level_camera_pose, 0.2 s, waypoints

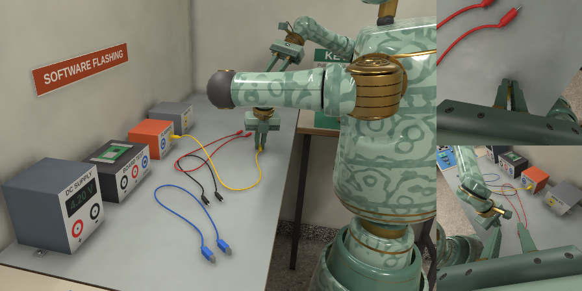R 185 274 1200, -58 67 -47, -72 -15 68, 33. L 142 497 1087, -2 98 17, 100 2 2, 8. Base. Camera 511, 0 42 91, 100 0 0
R546568550442567453428485568033 L535624522498598517600502502008 B500500500

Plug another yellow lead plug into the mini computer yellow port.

R545569549441566454435494575033 L536623522498598517600502502000
